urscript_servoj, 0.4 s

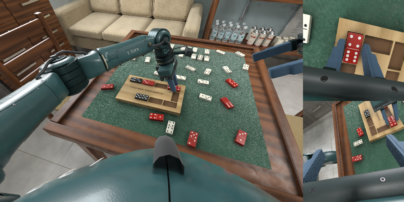R joints 38 62 -8 111 -55 87 -22, 390 -229 263, 6 85 -52, 92 -25 -29, 110. L joints 75 6 -77 59 -91 79 -52, 538 -55 35, -8 -36 -93, -98 21 1, 31. Torso joints 256. Base. Head 5 50. Camera 106 7 444, 64 6 -77, 9 -100 0
servoj([0.6633, 1.0879, -0.1407, 1.9317, -0.9681, 1.5271, -0.3867]) # right
rq_move(0) # right
servoj([1.3158, 0.1034, -1.3366, 1.0293, -1.5910, 1.3795, -0.9120]) # left
rq_move(183) # left
set_torso([0.256])
set_base([0.000, 0.000, 0.0000])
set_head([0.0866, 0.8768])

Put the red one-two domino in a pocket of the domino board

servoj([1.3349, 0.1181, -1.3330, 1.0586, -1.5915, 1.3926, -0.8568]) # left
rq_move(160) # left
set_head([0.0845, 0.8739])
